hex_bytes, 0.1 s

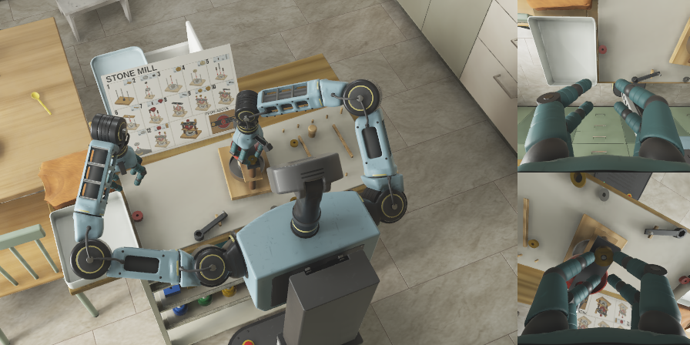R -23 1456 1025, 0 100 0, -70 0 -71, 22, tips 18 -19 131, 19 20 131, -19 13 130, -19 -12 130. L -347 1349 869, 1 100 0, 93 -1 37, 31, tips 19 23 131, 19 -24 131, -19 -24 131, -19 24 131. Base. Camera 1649, 0 83 55, 100 -1 0

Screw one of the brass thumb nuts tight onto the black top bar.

7FE7E17F48008019A9EE880080080080080D80280081280B8007EE80B800800800800800800B7A800800800800800800800800800800800800800800800
